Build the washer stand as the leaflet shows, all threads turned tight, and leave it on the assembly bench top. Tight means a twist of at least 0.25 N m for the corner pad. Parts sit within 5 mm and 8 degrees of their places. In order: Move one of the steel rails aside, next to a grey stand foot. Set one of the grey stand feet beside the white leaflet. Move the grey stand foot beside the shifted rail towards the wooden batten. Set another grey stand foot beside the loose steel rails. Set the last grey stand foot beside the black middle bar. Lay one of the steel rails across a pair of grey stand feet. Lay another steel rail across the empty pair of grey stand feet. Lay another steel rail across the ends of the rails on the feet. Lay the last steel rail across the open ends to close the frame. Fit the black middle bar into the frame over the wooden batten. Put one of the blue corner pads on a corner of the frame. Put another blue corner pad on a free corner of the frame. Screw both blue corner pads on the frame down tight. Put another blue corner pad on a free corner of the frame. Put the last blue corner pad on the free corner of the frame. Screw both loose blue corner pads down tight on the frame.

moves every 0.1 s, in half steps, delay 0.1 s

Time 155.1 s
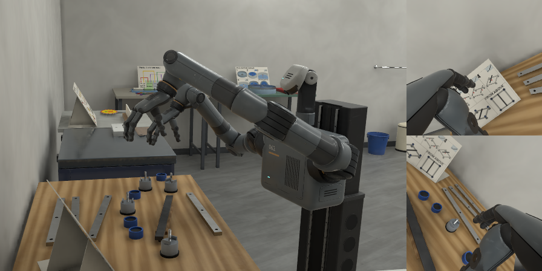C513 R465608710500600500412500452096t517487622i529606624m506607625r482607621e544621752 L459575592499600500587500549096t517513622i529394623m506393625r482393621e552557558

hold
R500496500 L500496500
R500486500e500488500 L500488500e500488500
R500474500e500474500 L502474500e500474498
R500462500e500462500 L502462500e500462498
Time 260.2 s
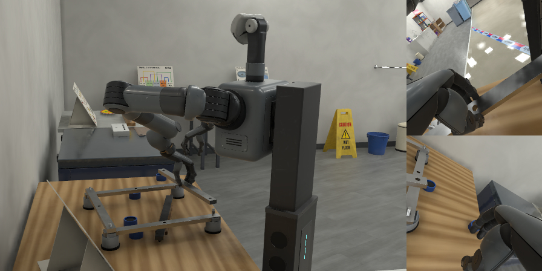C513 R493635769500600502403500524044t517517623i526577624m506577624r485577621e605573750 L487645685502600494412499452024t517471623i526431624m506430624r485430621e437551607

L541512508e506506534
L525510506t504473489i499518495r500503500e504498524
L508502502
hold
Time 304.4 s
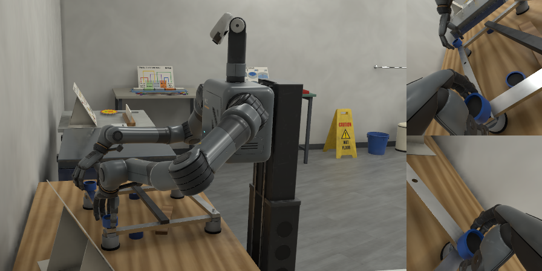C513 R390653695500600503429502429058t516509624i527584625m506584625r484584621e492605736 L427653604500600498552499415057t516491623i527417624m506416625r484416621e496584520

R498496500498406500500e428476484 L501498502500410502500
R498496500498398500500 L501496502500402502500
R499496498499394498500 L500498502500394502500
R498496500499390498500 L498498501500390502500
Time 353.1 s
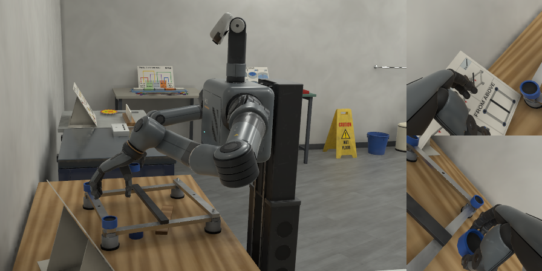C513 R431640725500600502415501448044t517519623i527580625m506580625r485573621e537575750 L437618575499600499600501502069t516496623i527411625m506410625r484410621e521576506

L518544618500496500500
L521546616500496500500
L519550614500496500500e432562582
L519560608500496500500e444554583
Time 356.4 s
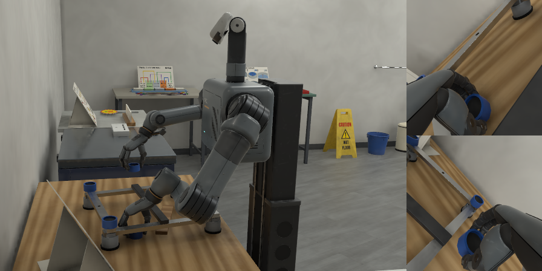C513 R431641725500600502415501448044t517519623i527580625m506580625r485573621e537575750 L446672626499600499600501509043t516482623i526423625m506422625r485426621e501613544

Lt504477495i499515498
Lt504480496i499513498m500510498
Lt503483497i499511498m500508498
L500496500t502487498i499509499m500506499
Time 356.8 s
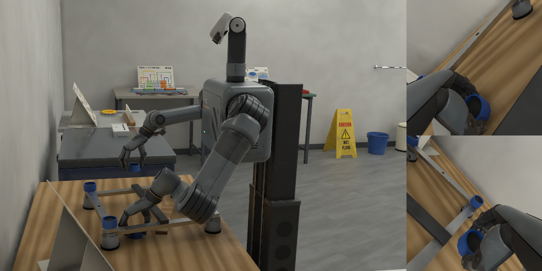C513 R431641725500600502415501448044t517519623i527580625m506580625r485573621e537575750 L446672626499600499600501509043t517482624i526423625m506422625r485429621e501613544

L500480500t502489498i499508499e491492494
L500458500t502489498i499507499m500505499e488488491
L500432500e488486491
L500410500t501487498e485484492
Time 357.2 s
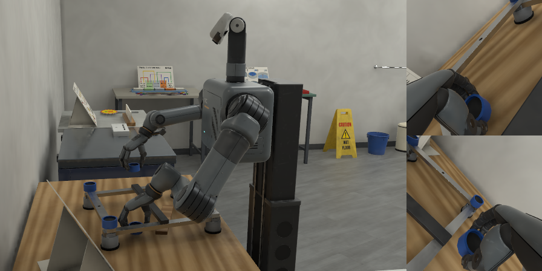C513 R431641725500600502415501448044t517519623i527580625m506580625r485573621e537575750 L446664626499600499600501509044t517484623i526423625m506423625r485429621e499611542

L502400500t501485498i499508499m500505499e481482493
L500406500t501484498i499509499m500506499e480484497
L500428500e484488500
L500448500
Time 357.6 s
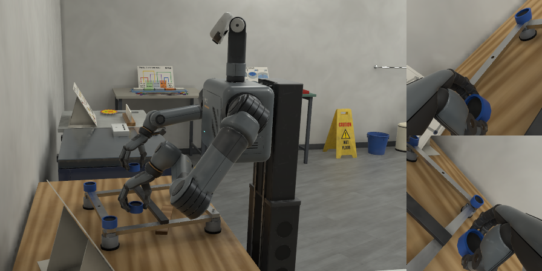C513 R431641725500600502415501448044t517519623i527580625m506580625r485573621e537575750 L446644626499600499600501509044t517484624i526423625m506423625r485429621e495607541

L500474498
hold
Lt502486498i499508499m500505499
L500500500
Lt502487498i499507499
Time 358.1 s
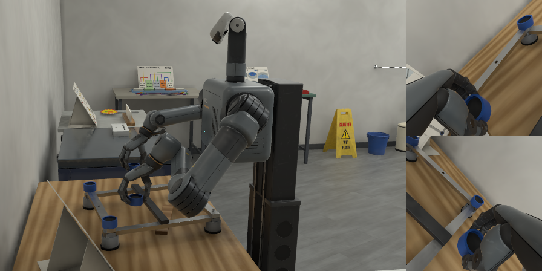C513 R431640725500600502415501448044t517519623i527580625m506580625r485573621e537575750 L446641626500600499600501509044t517484624i526423625m506423625r485429621e495607542

B499500494
B496500484
B494500471
R503498503 L503498503 B491500459
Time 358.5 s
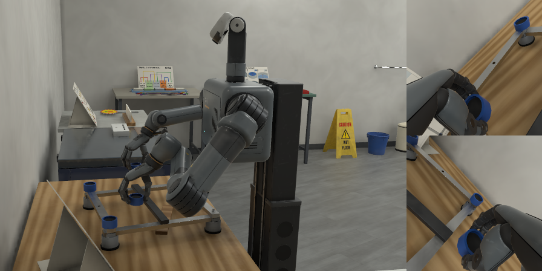C513 R435641730500600502413501451044t517519623i527580625m506580625r485573621e543575751 L447641630500600499600500505044t517484624i526423625m506423625r485429621e492607544

B489501449
R503500503 B487501440
L501498502 B486501434
L502500500500502500500 B484501429
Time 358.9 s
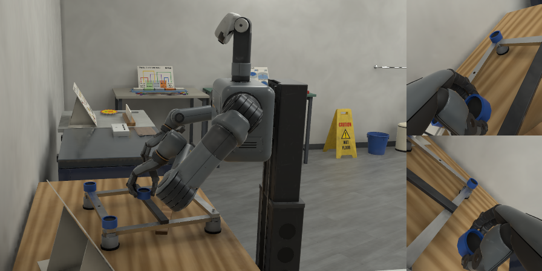C513 R455641745500600502407501464044t517519623i527580625m506580625r485573621e561575750 L452641644499600499600501491044t517484624i526423625m506423625r485429621e486607551

R502498499 L502500500 B483501424
Rt501517497m500492498 B482501420
B482501418
R502500500 B482501420
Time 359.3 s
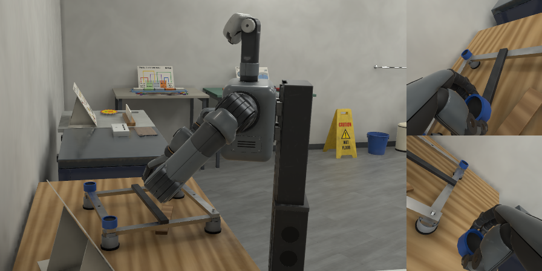C513 R495640764501600501401501489044t517519623i527580625m506579625r485573621e601575741 L466641668499600499594500465044t517484624i526423625m506423625r485429621e474607571

B483501423
B484501426
B485501432
R498498500 B486501440
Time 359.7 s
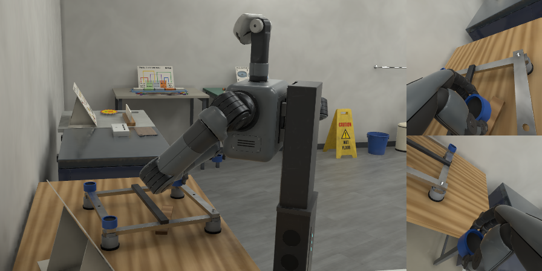C513 R531641773501600501401501511044t516519623i527579625m506579625r485573621e630575727 L482641685499600499584500446044t517484624i526423625m506423625r485429621e469607588

B488501450
Lt500486498 B491501460
R496500499 L496500499 B494501472
R494500499 L494500499 B496501483
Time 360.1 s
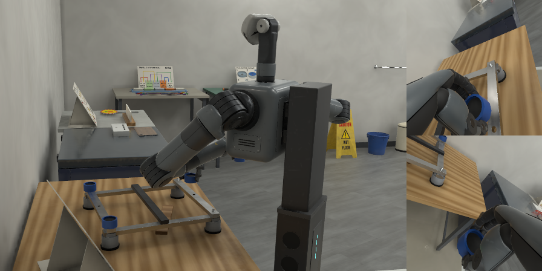C513 R552640774501600501403501523044t516519623i527579625m506579625r485573621e643575717 L493641692499600499577501436044t517484624i526423625m506423625r485429621e468607597

R494500499 B497501494
B491500500
L500500498500498500500 B477500502
B462500501
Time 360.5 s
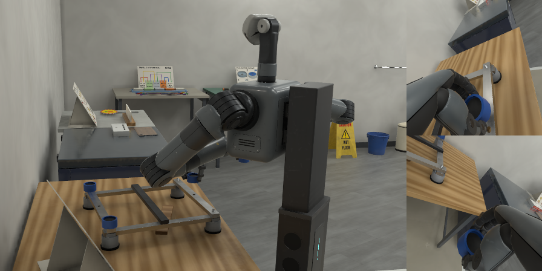C513 R555641773502600501403501524044t516519623i527579625m506579625r485573621e648575714 L495642692499600499576500435044t516484623i526423625m506423625r485429621e469607599

B450500501
Lt503487498 B444500501
B442500501
B447500501
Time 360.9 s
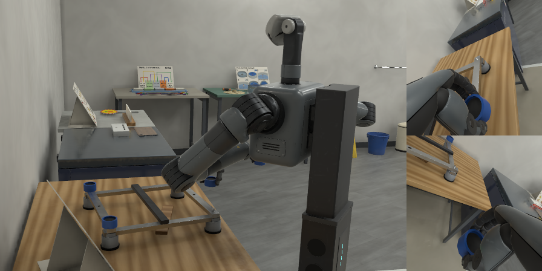C513 R575640761501600501403501524044t516519623i527579625m506579625r485573621e664575704 L515641680499600499576501435044t517484624i526423625m506423625r485429621e486607589

B454500501
Rt503517497 B467500501
Lt501486498i500508499 B481500500
B494500503
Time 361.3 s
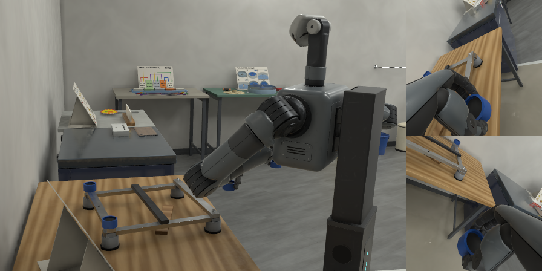C513 R590640752501600502403500524044t517518623i527579625m506579625r485573621e681575694 L530641671498600500576501435044t518484624i526423625m506423625r485429621e503607578

B499500513
R493502504 B499500528
R496498499 B497500544
L501496494 B495500556
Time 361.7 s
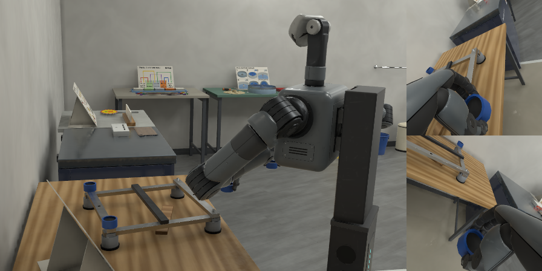C513 R582641751501600501402501519044t517518624i527579625m506579624r485573621e680575696 L527642667499600499580500440044t517484624i526423625m506423625r485429621e506607574

R501498496502498500500 B494500565
R498500500 B494500571
B494500575
B493500575
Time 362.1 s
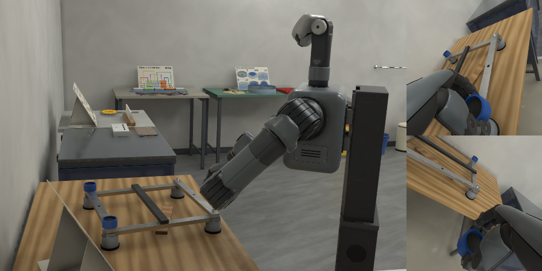C513 R557640743500600502400500499044t517518624i527580625m506579624r485573621e664575708 L519641650499600499590501456044t517484624i526423625m506423625r485429621e516607555

L500500498 B494500571
Rt501518496 B494500564
B495500554
B496500541
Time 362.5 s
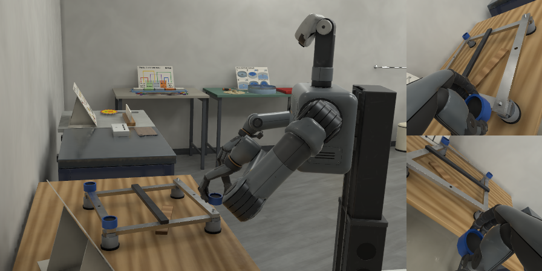C513 R534640730500600502402501479044t517519623i527580625m506579624r485573621e644575718 L515641631499600499597501475044t517484624i526423625m506423625r485429621e531607537

R501500502 B498500526
L500500502 B499500511
R504500501 L501500502
hold
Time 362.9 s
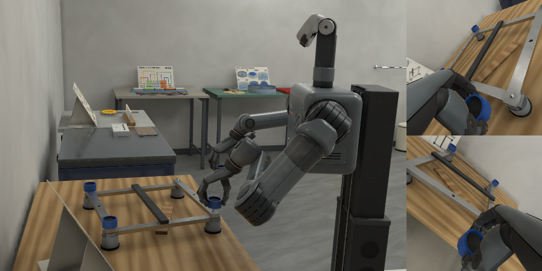C513 R526640725500600502404501472044t517519623i527580625m506579624r485573621e635575720 L514641625499600499598500482044t517484624i526423625m506423625r485429621e539607531

hold
hold
hold
R477500502500494500500e480520507 L500500506500510500500
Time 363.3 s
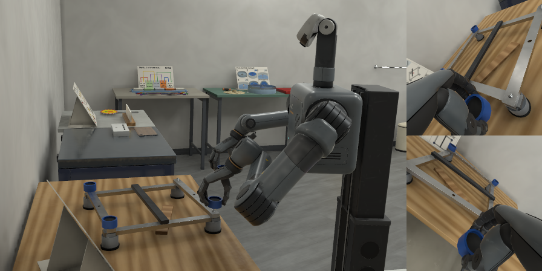C513 R527641725500600502404501472044t517519623i527580625m506579624r485573621e636575720 L515641625499600499598501482044t517484624i526423625m506423625r485429621e539607531

R451502506500488500500e452536517 L501502513498524500500
R419506511500482500500e419530536 L499504520498538500500
R395508515500476500500 L498506526499550498500
R382506518500472500500 L499506531499560498500
